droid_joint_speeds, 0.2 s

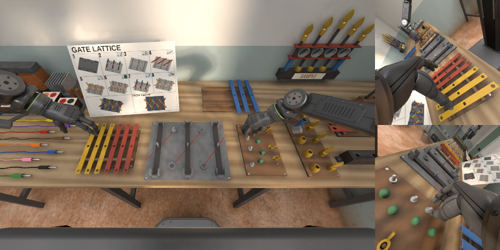R joints 78 62 -105 91 124 -50 -81, 464 -254 50, 0 1 -100, 0 100 1, 15, tips 12 25 104, 20 53 105, 5 53 105, -8 34 55, -18 33 50. L joints 102 81 -116 98 128 -68 -86, 414 361 148, 0 0 -100, 0 100 0, 81, tips 13 11 103, 20 -89 104, 5 -90 105, -8 -33 56, -18 -33 50. Torso joints 737. Base. Head 0 55. Camera 125 0 597, 57 0 -82, 0 -100 0

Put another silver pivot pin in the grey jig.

[-0.04, 0.00, 0.04, -0.02, 0.01, -0.02, -0.02, 0.81, 0.000, 0.000, 0.000, 0.000, 0.000, 0.000, 0.000, 0.000, 0.000, 0.000, 0.000, 0.000, 0.000, 0.000, 0.000, 0.00, 0.00, 0.00, 0.00, 0.00, 0.00, 0.00, 0.00, 0.000, 0.000, 0.000, 0.000, 0.000, 0.000, 0.000, 0.000, 0.000, 0.000, 0.000, 0.000, 0.000, 0.000, 0.000, 0.000, 0.000, 0.000, 0.00, 0.00, 0.00]
